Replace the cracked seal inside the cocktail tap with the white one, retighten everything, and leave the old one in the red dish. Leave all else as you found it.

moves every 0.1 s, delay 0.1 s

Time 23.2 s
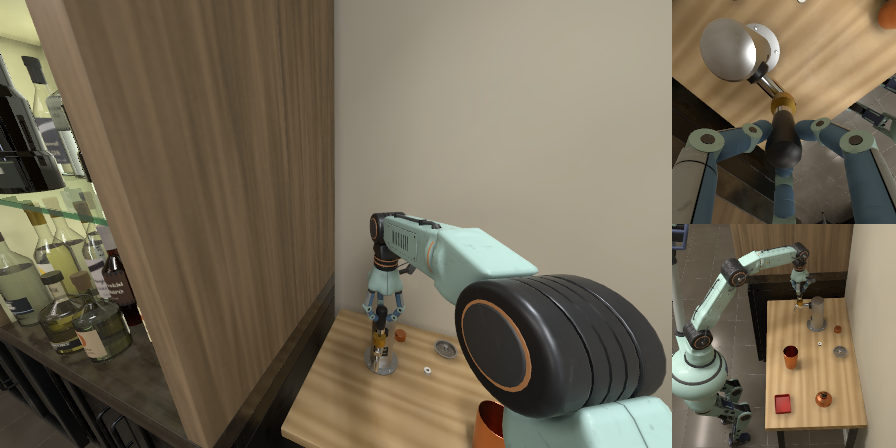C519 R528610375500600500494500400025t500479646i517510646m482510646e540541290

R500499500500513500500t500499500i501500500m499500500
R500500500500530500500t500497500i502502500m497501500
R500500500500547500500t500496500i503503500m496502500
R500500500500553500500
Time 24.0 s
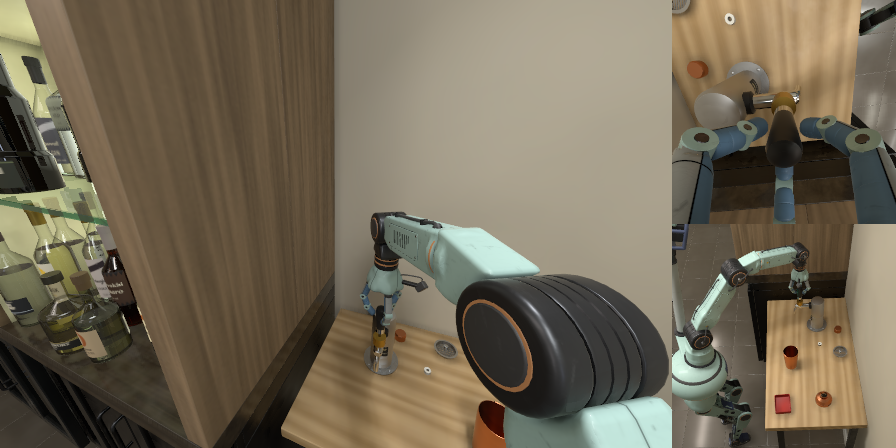C519 R528610375500600500406500466036t500474646i522513646m478513646e540541290

R500500500500555500500t500499500m499500501
R500500500500556500500i501500500
R500500500500556500500
R500500500500555500500
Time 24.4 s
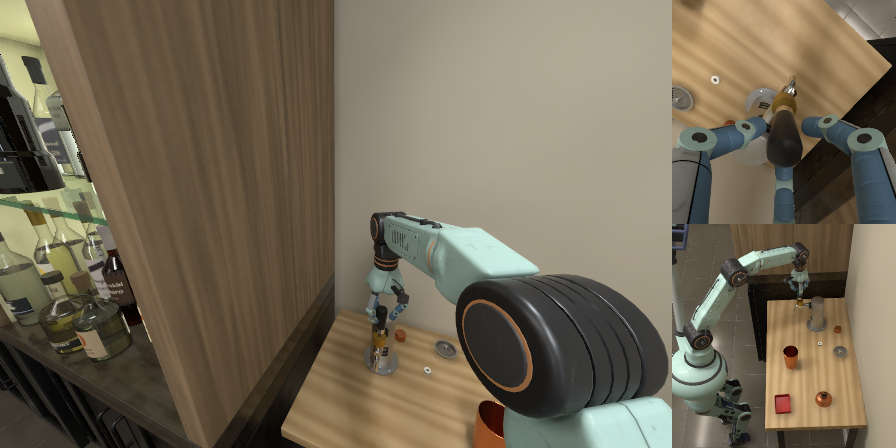C519 R528610375500600500412500547038t500473646i523514647m476514647e541541290

R500500500500555499500
R500500500500555499500
R500500500500555500500
R500500500500555500500
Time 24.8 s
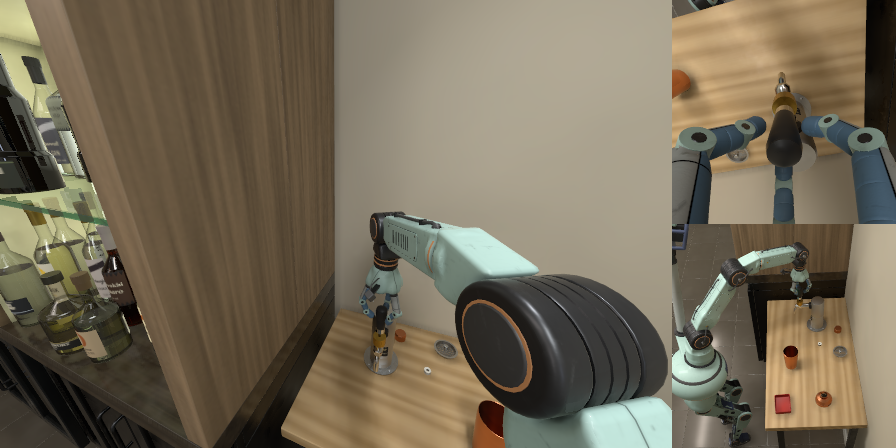C519 R528610375500600500475500597039t500473646i524514647m476514647e540541290

R500500500500555500500
R500500500500555500500
R500500500500556500500
R500500500500556500500
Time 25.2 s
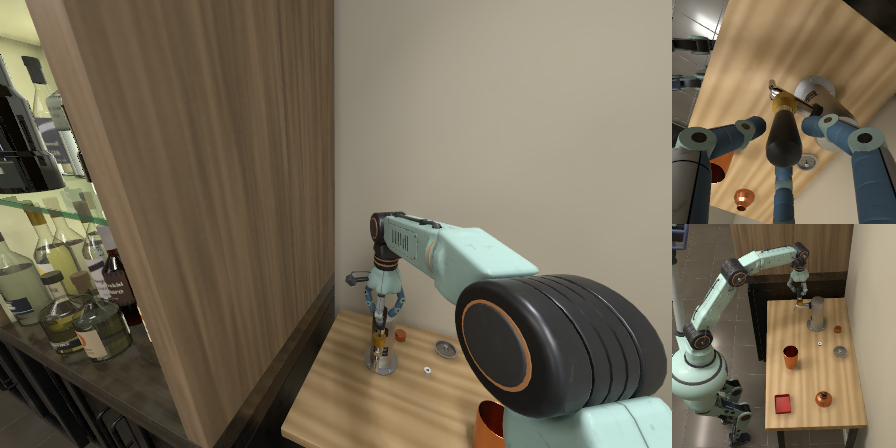C519 R528610375500600500555500583039t500473646i524514647m476513647e541541290

R500500500500555499500
R500500500500555499500
R500500501501555500500
R500500500501555500500
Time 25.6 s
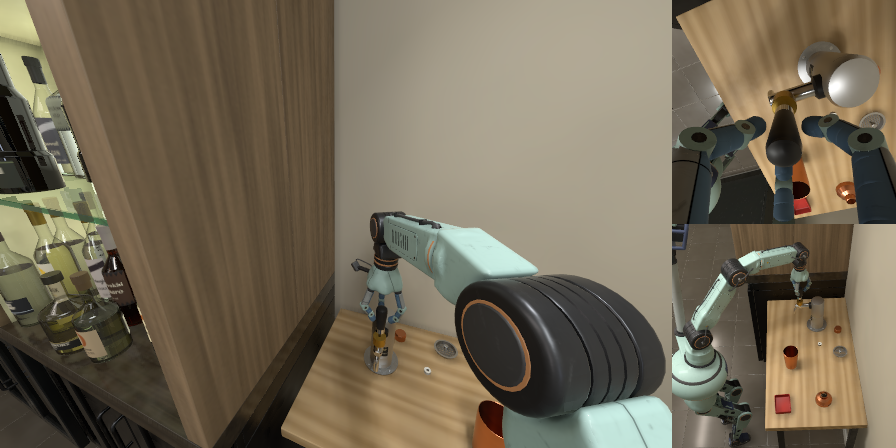C519 R528610375500600500599500515039t500473646i524514647m476513647e541541290

R500500500500555500500i499500500m502499500
R500500500500556500500t500505499i494497498m507496498
R500500500500554499500t500505500i496498500m505498500
R500500500500552499500i496498500m505498500
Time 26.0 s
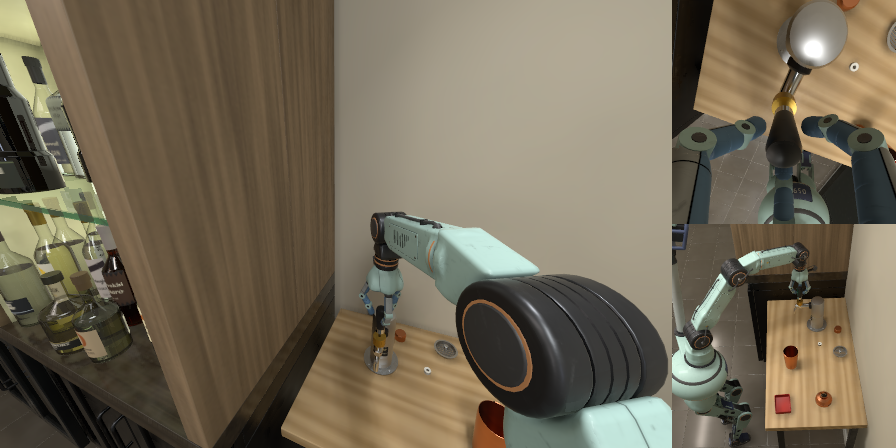C519 R528610375500600500578500437033t500475646i521512646m480512646e541541290

R500500500500544500500t500504501i498498501m499500501
Rt500504501i497498501m498500500
R500500500500497500500t500505500i496498500
R500500500500471500500t500502499i498499499m503498499
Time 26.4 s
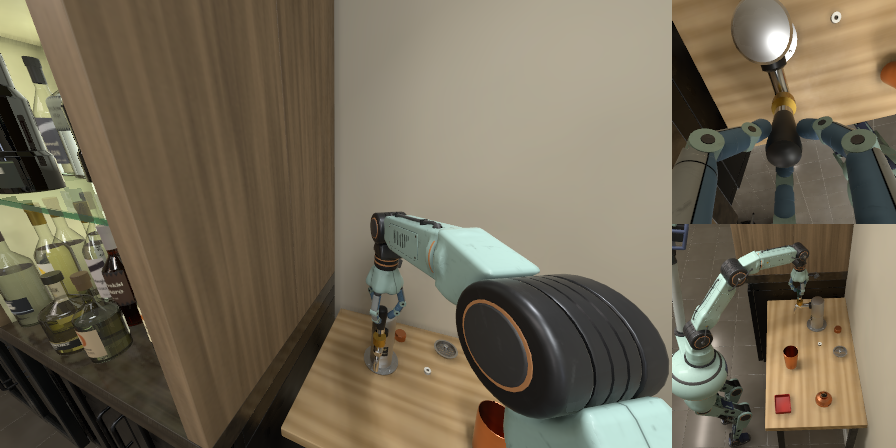C519 R528610375500600500541500409028t500479647i519511647m480512647e540541290

R500500500500453500500t500506497i493495496m510495497
R500500499500447500500t500511494i488491493m516491493
R500500499500445500500t500516492i482488489m520489489
R500500500500444500500
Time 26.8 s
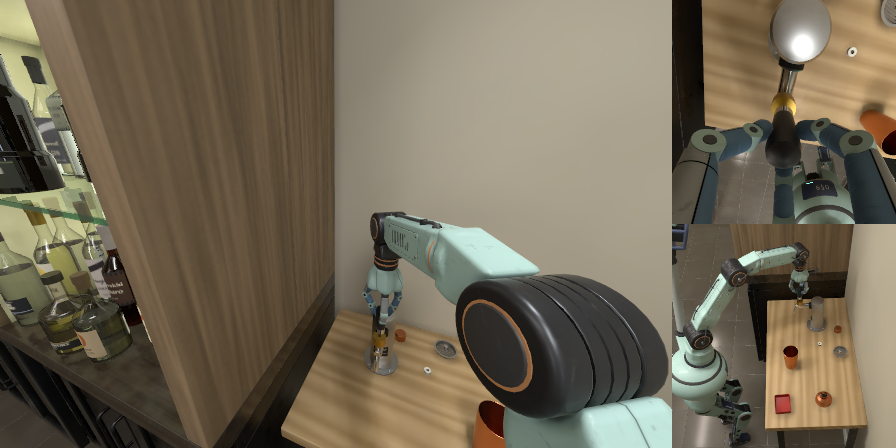C519 R528610375500600500589500455025t500480647i517510646m482511647e541541290

R500499500500444500500m518489490
R500499499500444500500i483490490
R500499500499444500500
R501499500499444500500
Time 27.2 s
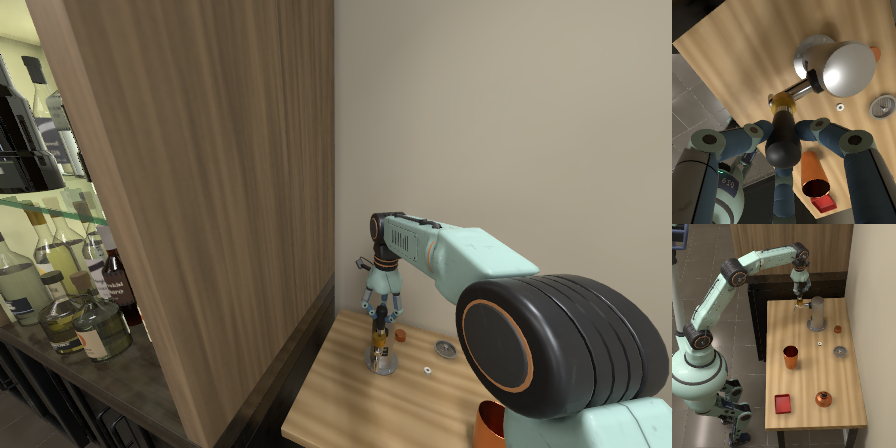C519 R528610375500600500593500536024t500480646i517510646m482510646e540541290

R501499500500445501500
R501499499500446501500
R501499500500445500500i484489491
R501499500500445500500
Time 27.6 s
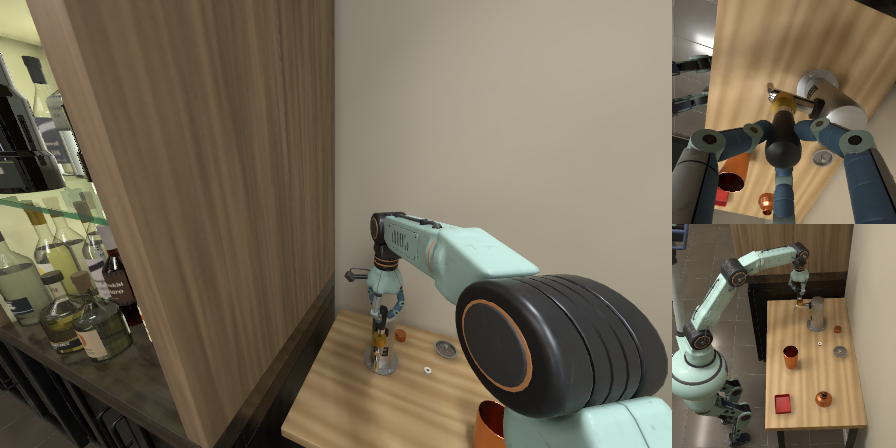C519 R528610375500600500536500593024t500480646i517510646m482510646e541541290

R501499500500444500500
R501499500500444500500
R501499500500445500500
R501499500500444500500
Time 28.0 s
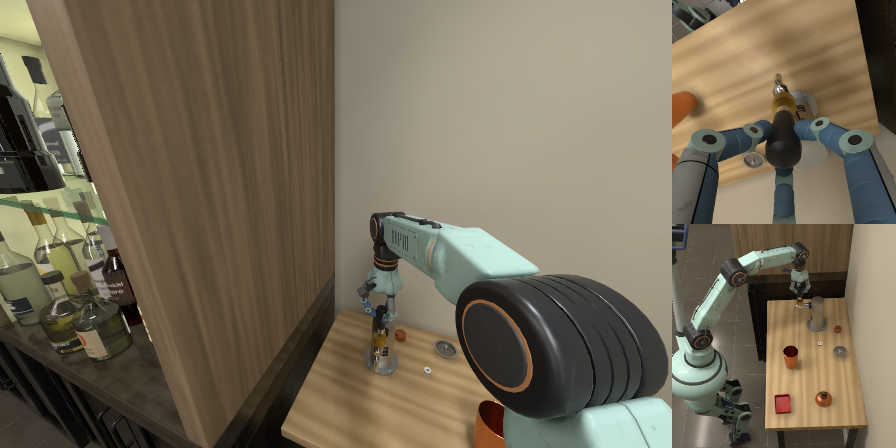C519 R528610375500600500455500589024t500480646i517509646m482511646e541541290

R501499500500445500500
R501499501499445500500m517488490
R501499501499444500500
R501499501500444501500
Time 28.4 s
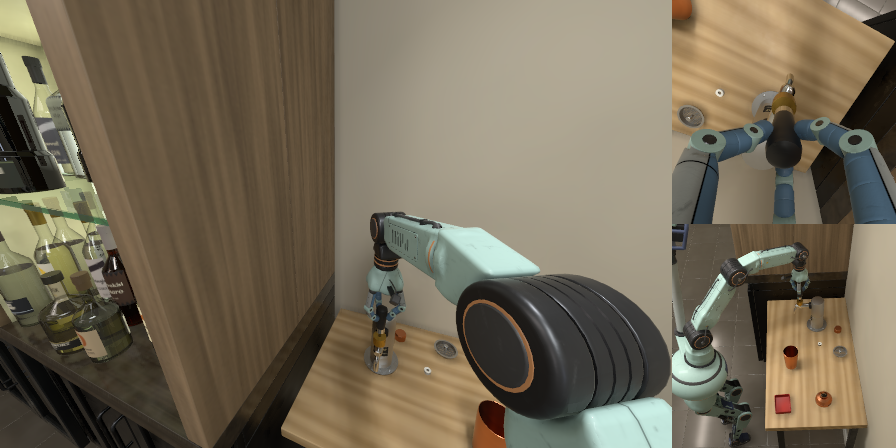C519 R528610375500600500404500527024t500480646i517509646m482511646e541541290

R500499501500444501500
R500499501500444500500
R500499501501446500500
R500499500501445500500
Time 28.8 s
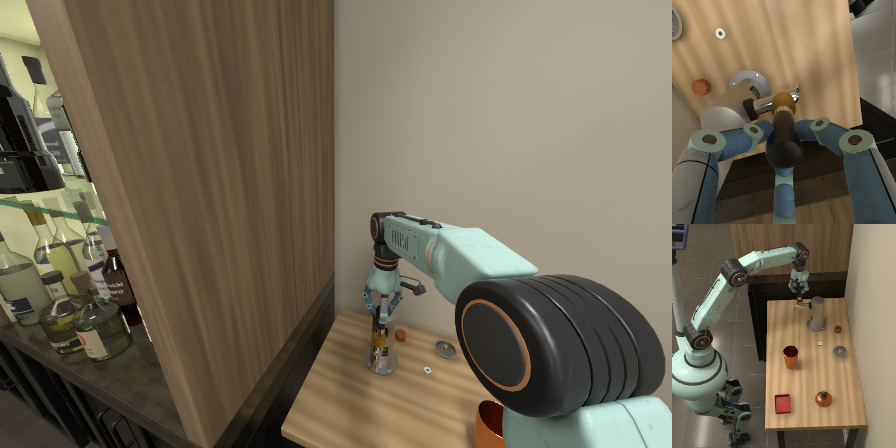C519 R528610375500600500415500447024t500480646i517509646m482511646e541541290

R500499500500444500500i484488490m516487490
R500499501500449500500
R500499501500455500500
R500499500500473500500
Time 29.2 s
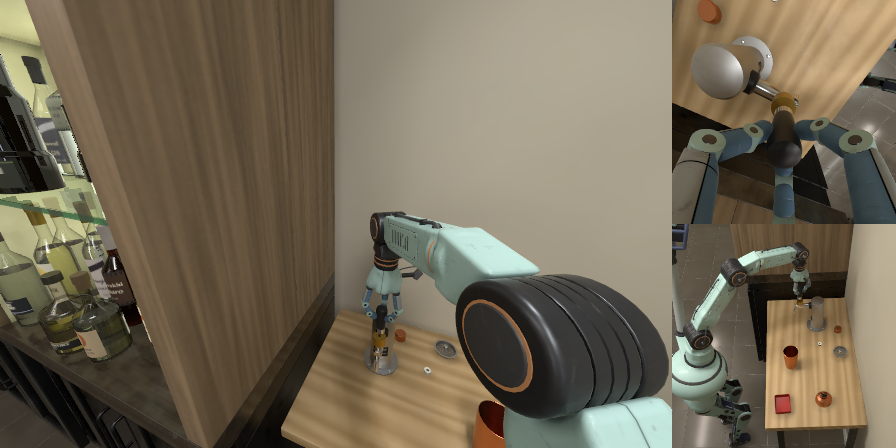C519 R528610375500600500478500402024t500480646i517509646m482510646e540541290

hold
Rt500511495i490491494m511491494
hold
Rt500508497i492493496m508493496
R500499501500505500500t500503499i497498499m503498499
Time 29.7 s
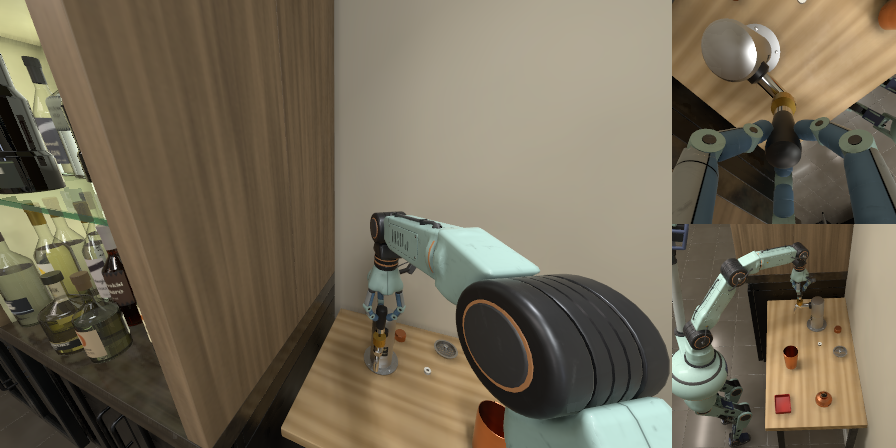C519 R528610375500600500494500400024t500480646i517509646m482510646e540541290

R500499501500513500500t500499500i501501500m499500500
R500500500500530500500t500497500i502502500m498501500
R500500500500546500500t500496500i503502500m496501500
R500500500500554500500
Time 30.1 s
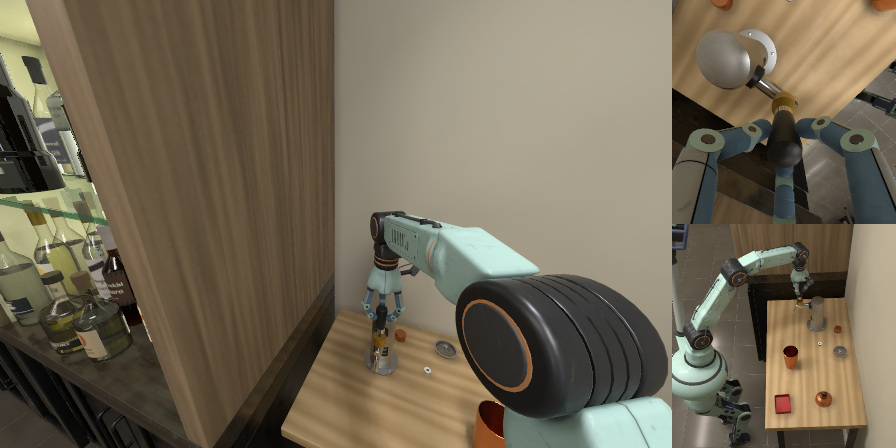C519 R528610375500600500462500407029t500477647i520510646m480512647e541541290

R500500500500556500500t500498500
R500500500500555500500t500498500i502501500
R500500500500555500500m500501500
R500500500500556499500i501501500
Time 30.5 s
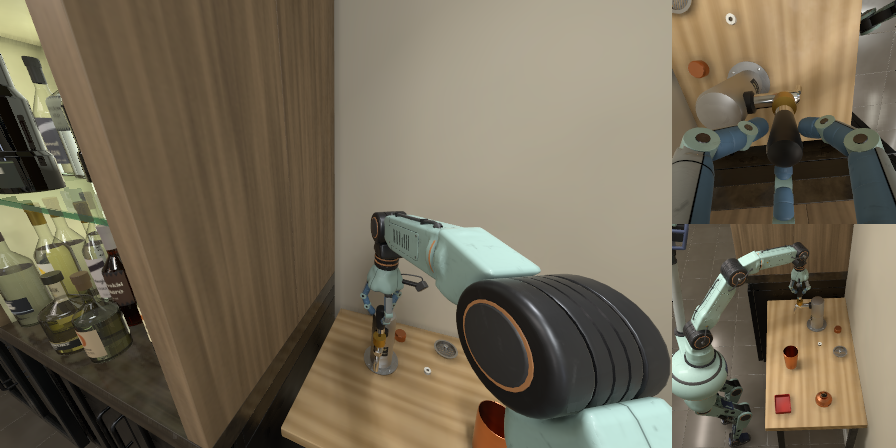C519 R528610375500600500406500465035t500474647i522512647m477513647e541541290

R500500500500556499500i501501500
R499500500500556500500
R500500500500555500500
R500500500500554500500
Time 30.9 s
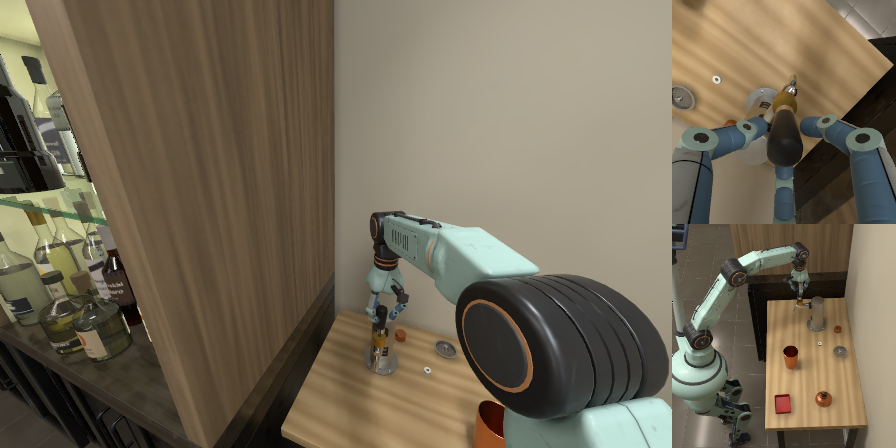C519 R528610375500600500412500547036t500474647i523513647m478513647e540541290

R500501500500556500500
R500500500500555500500
R500500500500555500500
R500500500500556500500
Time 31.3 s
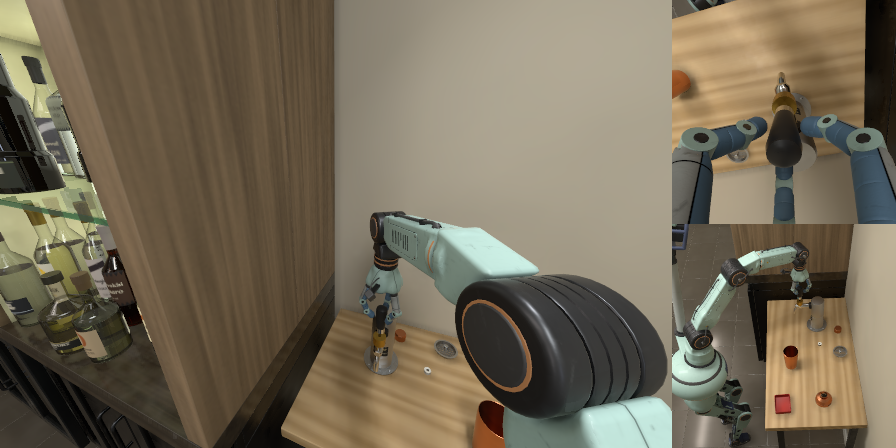C519 R528610375500600500475500597036t500474647i523513647m478513647e540541290

R500500500500556500500
R500500500500555500500
R500500500500555500500
R500500500500555499500
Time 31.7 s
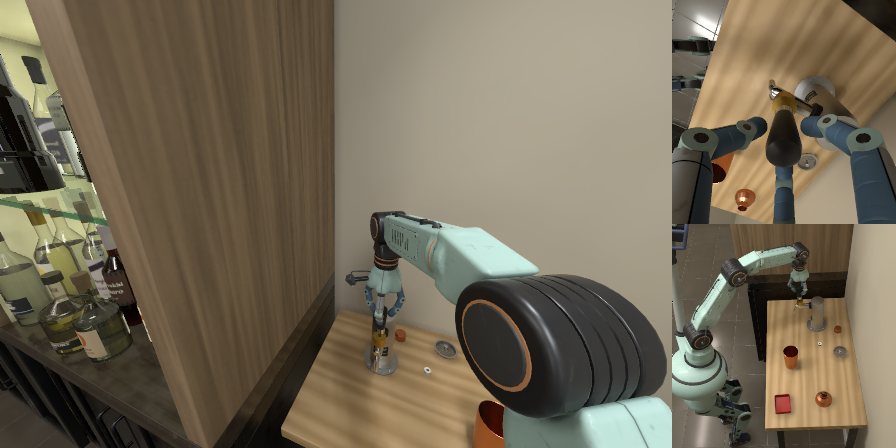C519 R528610375500600500556500583036t500474647i523513647m478513647e541541290

R500500500500555499500
R500500500501555500500
R500500500501555500500
R500500500500555500500
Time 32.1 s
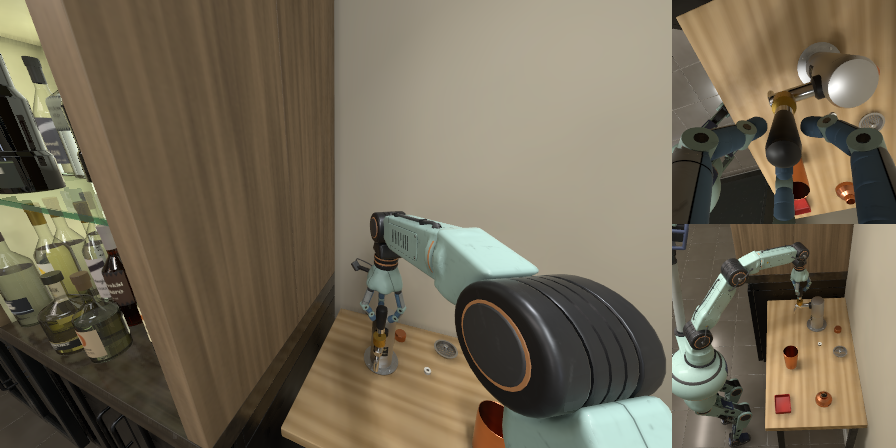C519 R528610375500600500599500515036t500474647i523513647m478513647e541541290

R500500500500555500500t500501500i499500500m501499500
R500500500500556499500t500506498i493496497m507496497
R500500500500554499500t500505500i496498500m504497500
R500500500500550500500t500505500i497498500m504498500
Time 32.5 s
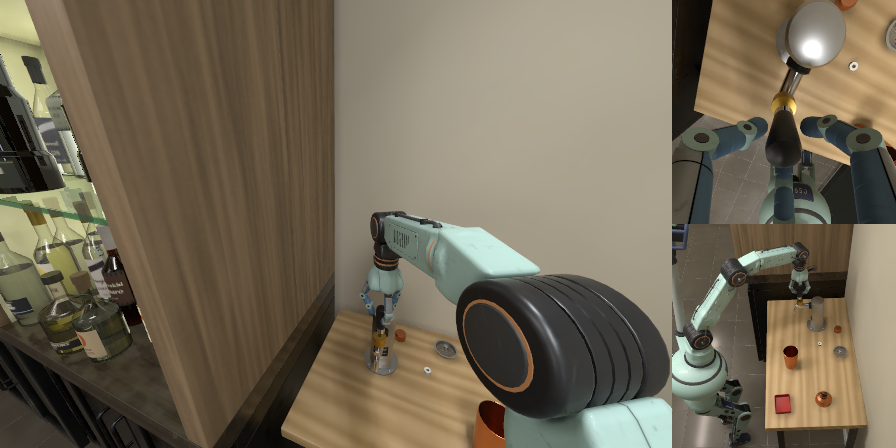C519 R528610375500600500578500437030t500477646i520511645m481511646e540541290

R500500500500544500500t500499501i501501501m499500501
Rt500506497i491495496m510494495
R500500500500496500500t500514492i481490489m519488488
R500500500500471500500t500520490i476486485m525485484
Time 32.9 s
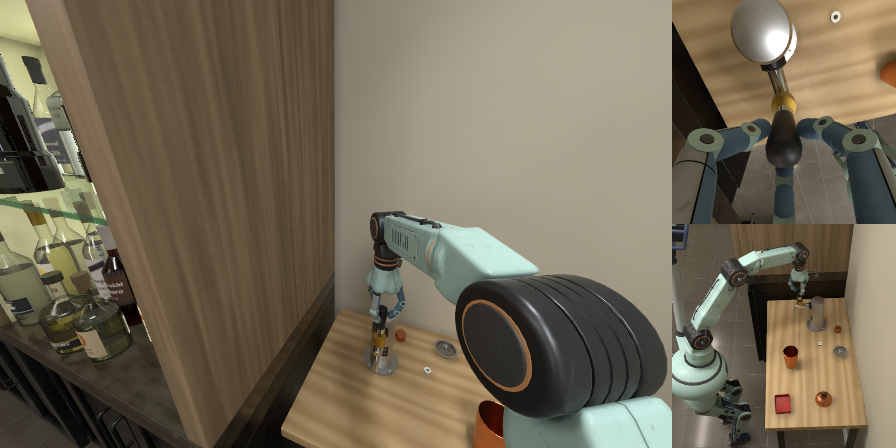C519 R528610375500600500541500409026t500479646i518510646m482511646e540541290

R500499500500453500500t500516492i481488488m521488487
R500498500500446501500t500513494i485490491m518490490
R500498500500445501500t500515493i483488490m520489488
R500499500500445500500t500517492i480487488m523488486
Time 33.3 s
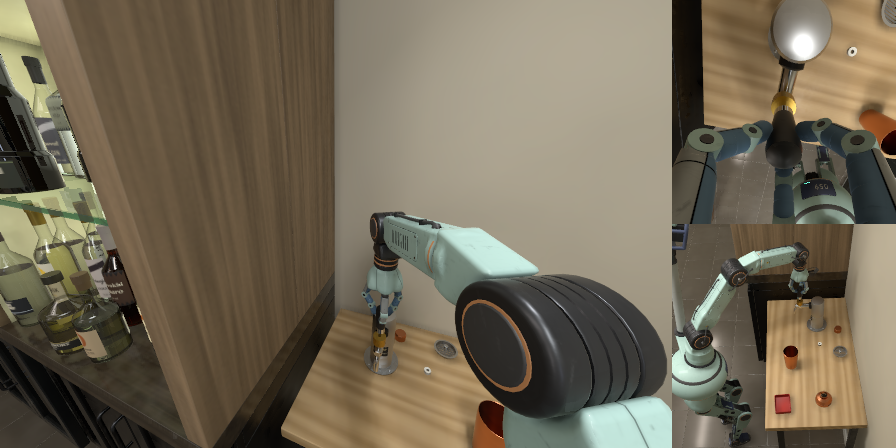C519 R528610375500600500589500455024t500480645i517511645m482510645e541541290

R500499500500444500500t500518491i479486487m524487485
R500499500500445500500
R500499500500444501500
R500498500500444501500
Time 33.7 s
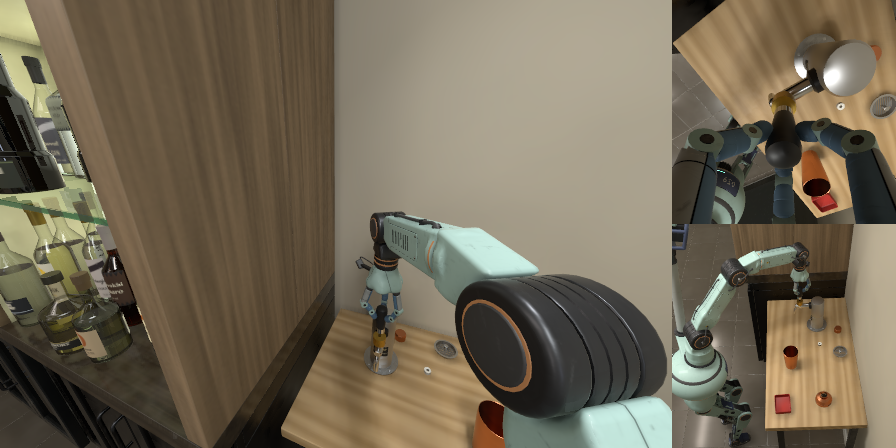C519 R528610375500600500593500537024t500480645i517510645m483510645e540541290

R500499500500445500500
R500499500500444500500
R500498500500445500500
R500499500500445500500
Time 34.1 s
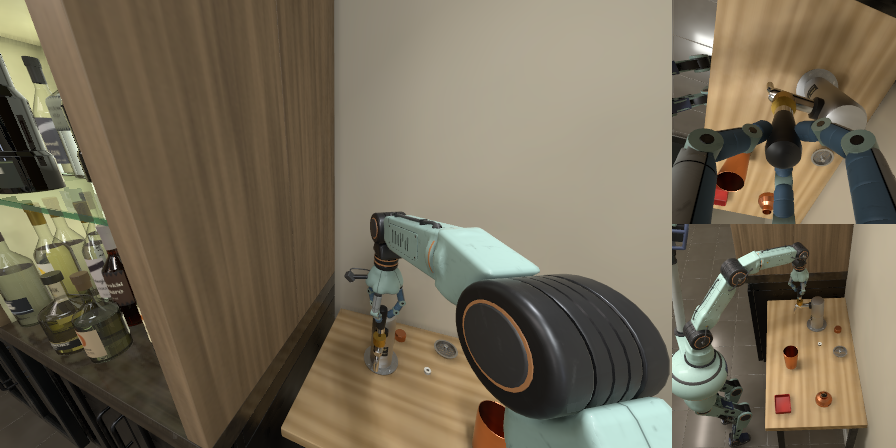C519 R528610375500600500536500593024t500480645i517510645m483510645e541541290

R500499500500444500500
R500498500499444500500
R500498500499444500500
R500499500500444500500
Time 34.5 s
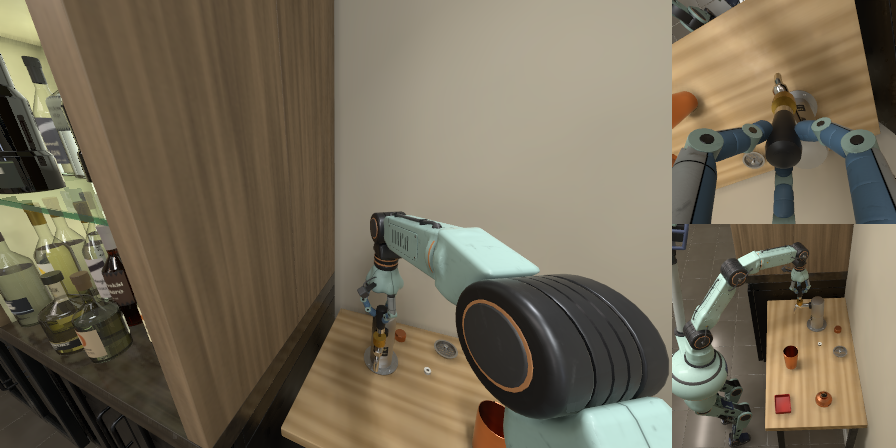C519 R528610375500600500455500589024t500480645i517510645m483510645e540541290

R500499500500444501500
R500498500500445501500
R501499500500444500500
R501499500500444500500
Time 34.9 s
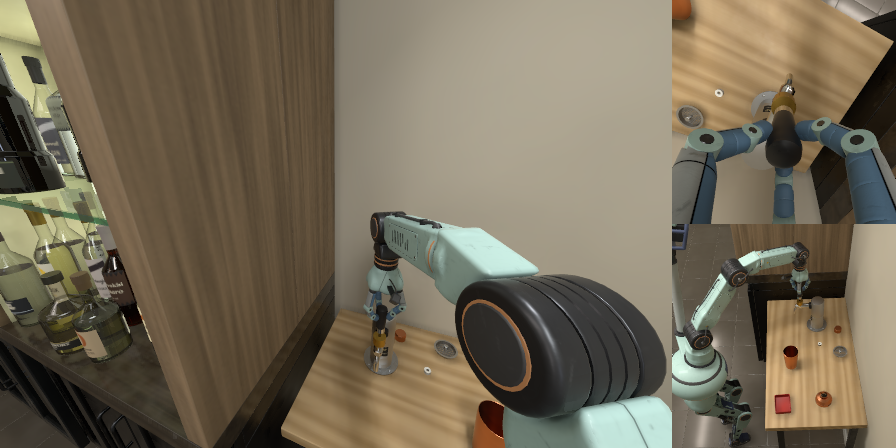C519 R528610375500600500404500527024t500480645i517510645m483510645e541541290

R500499500500444500500
R500499500500445500500
R500499500500445500500
R500499500500445500500i480486487m523488485
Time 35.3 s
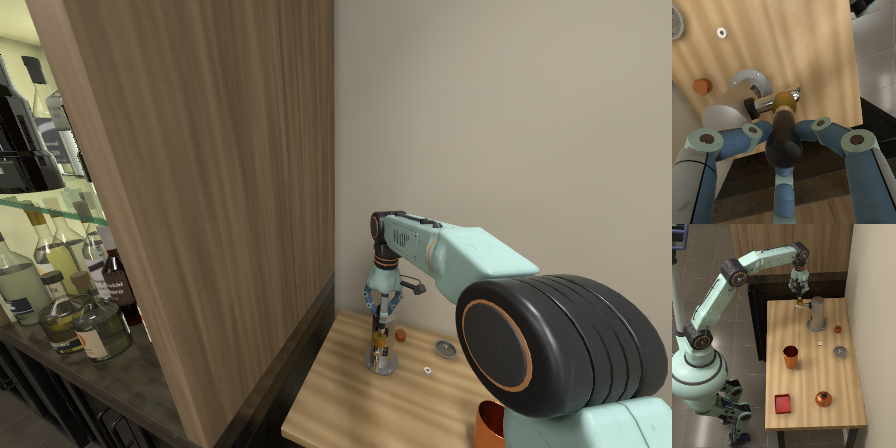C519 R528609375500600500415500447024t500480645i517510645m483510645e541541290

R500499500500445500500
R500498500500448500500
R500498500500456500500
R500499500500473500500
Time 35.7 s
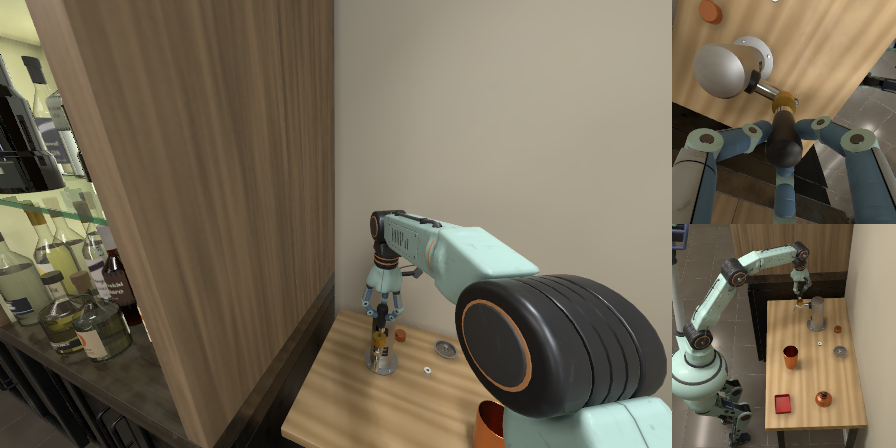C519 R528609375500600500478500402024t500480645i518509645m484510645e540541290

hold
Rt500516492i481490490m518488489
Rt500512494i485492493m514491492
R500498500
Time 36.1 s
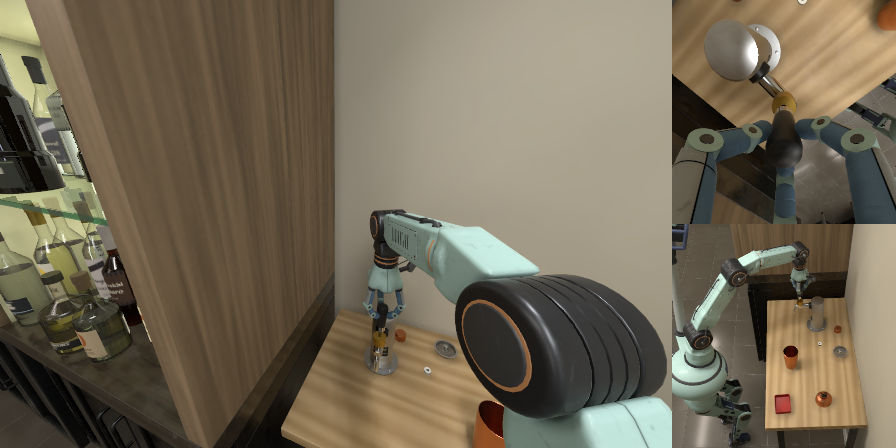C519 R528609375500600500494500400024t500480645i518509645m484510645e540541290

R500490500
R499482499501501501500
R495479495506505502500
R489482491511511503500t500515493i483491491m517489490
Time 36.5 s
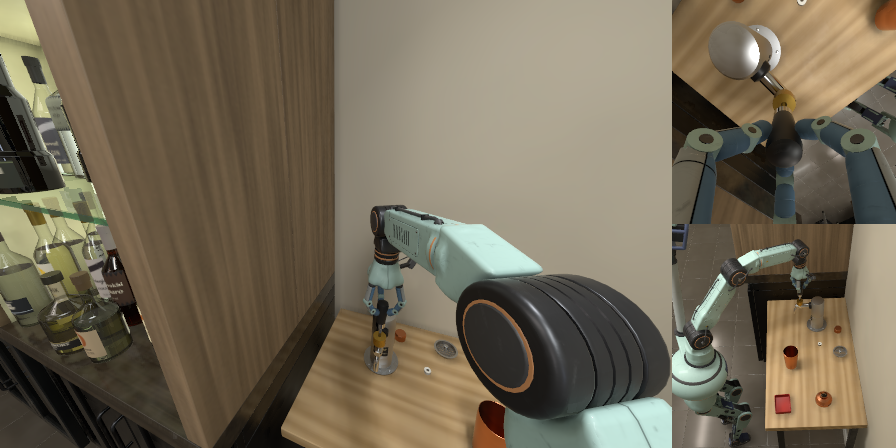C519 R528604375499600502492502400024t500479645i518509645m484510645e541538286

R481494484518519506500t500517492i480489489m519487488
R475507479523525510500t500519490i478488487m521486486
R471519474522529516500
R469529473518533521500
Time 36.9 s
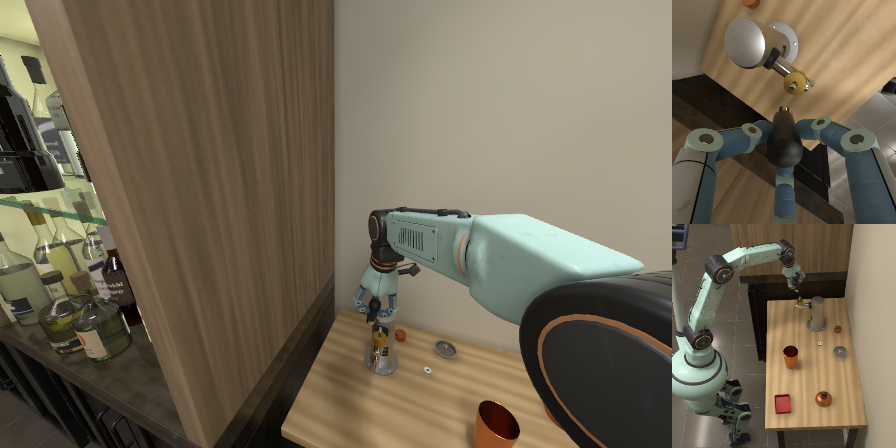C519 R518603369493595531461526412024t500480645i518509645m484510645e543526264

R471536475511534523500
R474539477504533523500
R476541480495533521500
R478543482487533518500
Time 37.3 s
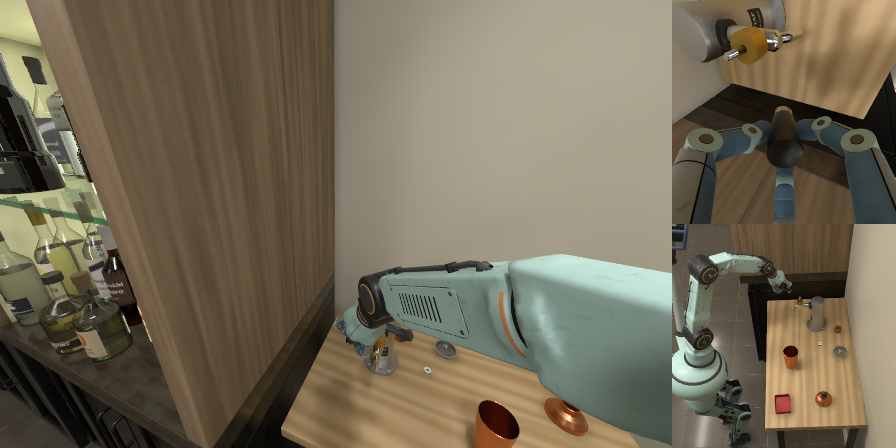C519 R506619359485586549417516447024t500480645i518510645m484510645e542523258

R481545486480534513500
R483547488475535508500
R486548491472532502500
R489549494473528498500
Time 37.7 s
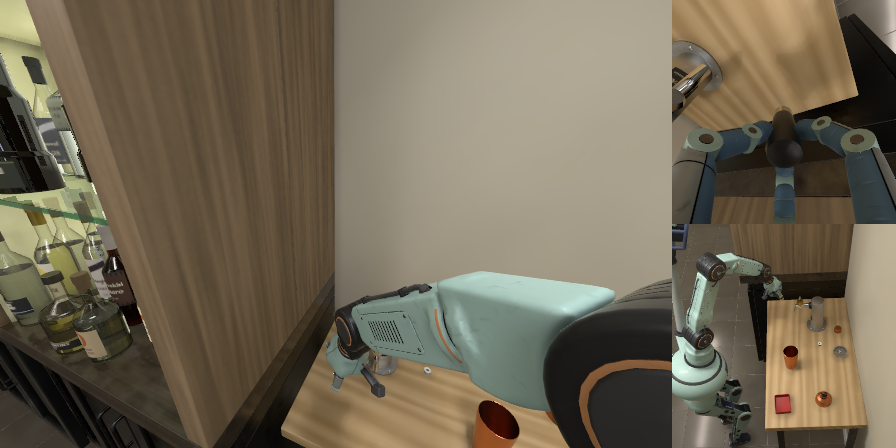C519 R498639353490596528401491495024t500480645i518510645m484510645e534531274

R493545497479521496500
R497540498485514495500
R499534499492508497500
R500529499
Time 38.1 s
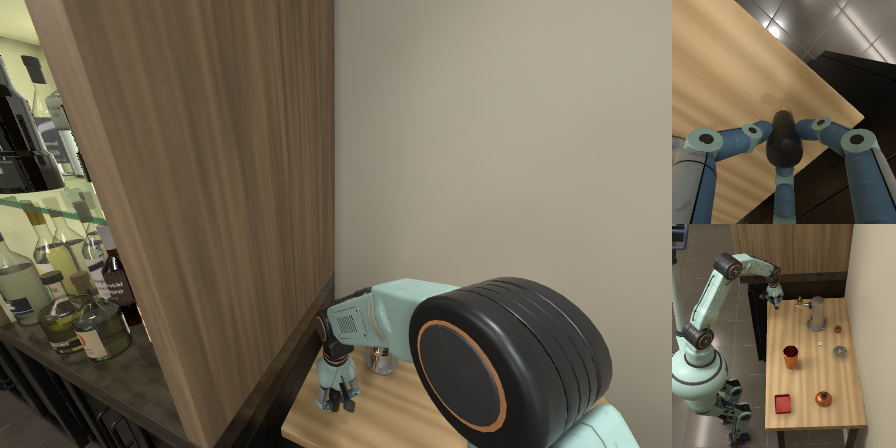C519 R496658350500600500403500525024t500480645i518510645m484510645e526544289

R500521499
R500513500
R500506501
R500502500
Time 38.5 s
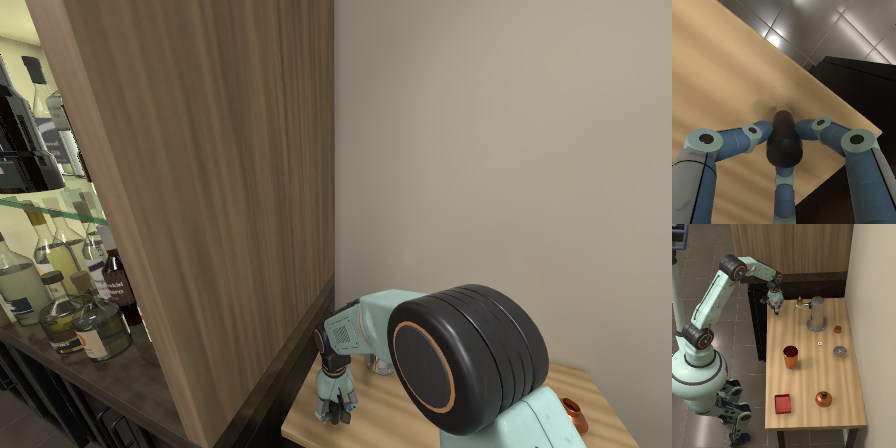C519 R496667351500600500403500526024t500480645i518510645m484510645e525547292

hold
hold
hold
R500502500
R500504500
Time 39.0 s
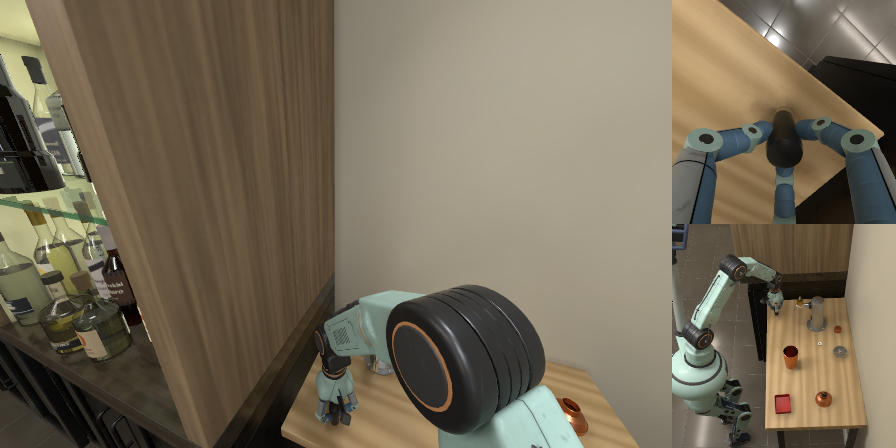C519 R496667351500600500403500526024t500480645i518510645m484510645e524547292

R500500500
hold
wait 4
Rt500517491i479489488m520486487
Rt500509496i490494495m510493494
